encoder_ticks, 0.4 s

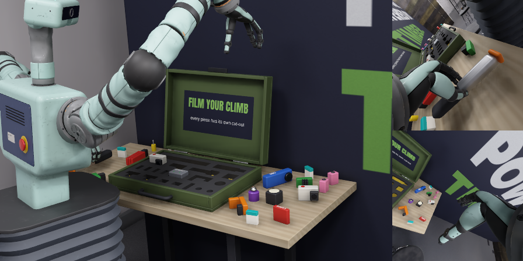R joints 22 121 20 86 150 -107 46, 376 -444 526, 0 0 -100, 100 0 0, 81, tips 13 -10 103, 18 89 104, 3 90 105. L joints 55 103 -91 115 151 -37 -81, 316 366 49, 0 0 -100, -29 96 0, 23, tips 13 -21 104, 17 -57 105, 3 -57 105. Torso joints 283. Base. Camera -648 -1624 780, 57 77 -29, 79 -60 -6
2295,3425,2271,3029,3750,831,2574,81,13,-10,103,18,89,104,3,90,105,2679,3215,1018,3362,3766,1625,1124,23,13,-21,104,17,-57,105,3,-57,105,283,0,0,2048

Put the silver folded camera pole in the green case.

2294,3426,2271,3029,3750,832,2573,81,13,-10,103,18,89,104,3,90,105,2756,3226,1030,3440,3579,1739,1446,9,15,-45,96,17,-40,100,3,-49,102,283,0,0,2048
